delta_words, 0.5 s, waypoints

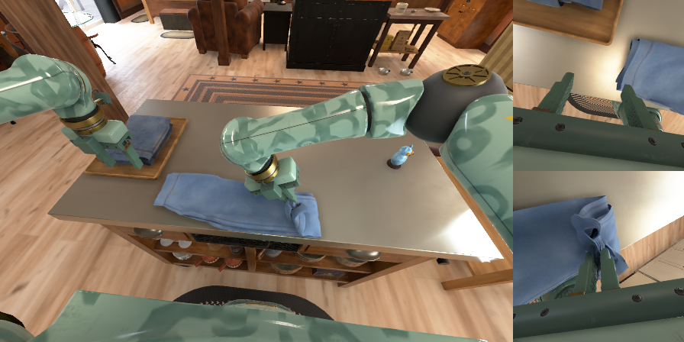R 84 406 233, 52 85 -6, 84 -53 -9, 8. L -346 365 317, 0 100 0, 99 0 -11, 67. Base. Head 6 52. Camera 1406, 0 78 62, 100 0 0

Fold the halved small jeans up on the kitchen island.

R left 20 down 28 tipnear 1 tipright 10 close 2 L right 0 B500500500
